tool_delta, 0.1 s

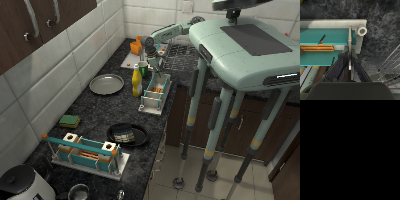R 69 825 1216, 36 93 -10, 27 0 96, 4. Base. Camera 907, 0 65 76, 100 0 0

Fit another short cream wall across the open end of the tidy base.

R502500506500500500496 B500500500
